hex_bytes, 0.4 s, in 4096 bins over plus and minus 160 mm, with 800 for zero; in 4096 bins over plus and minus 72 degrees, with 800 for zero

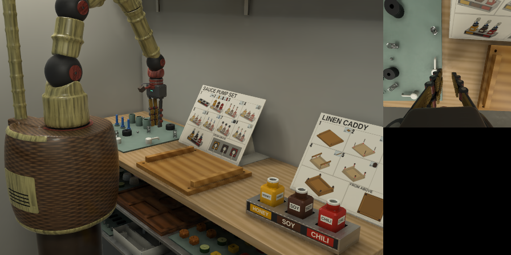R -159 543 1978, 0 100 -1, 67 -1 -74, 26. Base. Camera 664, 0 28 96, 100 0 0

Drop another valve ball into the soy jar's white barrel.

8F933887C800800800CDC800800800
